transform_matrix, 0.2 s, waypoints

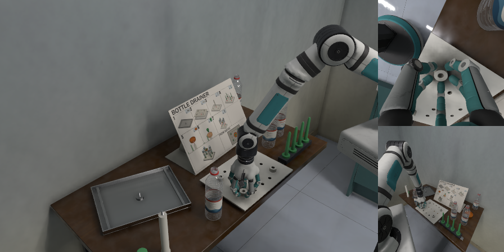R 343 457 40, -1 -1 -100, 99 -12 -1, 38, tips 0 -27 147, 26 -8 147, 16 22 147, -16 22 147, -26 -8 147. Base. Camera -458 1098 997, 75 -38 -54, -47 -88 -2
matrix: 0.120 0.993 -0.007 0.343 0.993 -0.120 -0.008 0.457 -0.008 -0.006 -1.000 0.040; gripper: 0.038; thumb: 0.000 -0.027 0.147; index: 0.026 -0.008 0.147; middle: 0.016 0.022 0.147; ring: -0.016 0.022 0.147; little: -0.026 -0.008 0.147
base: 0.000 0.000 0.000

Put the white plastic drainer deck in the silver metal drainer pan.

matrix: 0.119 0.993 -0.005 0.343 0.993 -0.119 -0.005 0.457 -0.005 -0.005 -1.000 0.033; thumb: 0.000 -0.026 0.146
